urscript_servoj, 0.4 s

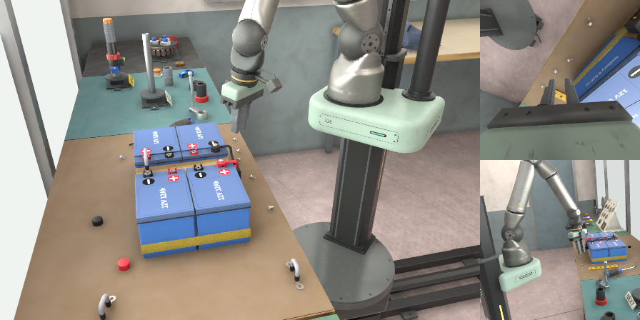R joints 42 18 21 135 -32 28 99, 363 -166 864, 0 -15 -99, 100 -3 1, 19. Torso joints 485. Camera 1133 392 1312, -70 -51 -50, -58 81 -1
servoj([0.7246, 0.3202, 0.3667, 2.3604, -0.5572, 0.4867, 1.7235])
rq_move(211)
set_torso([0.485])

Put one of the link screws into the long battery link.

servoj([0.6132, 0.4288, 0.2403, 2.4041, -0.7616, 0.3564, 1.9314])
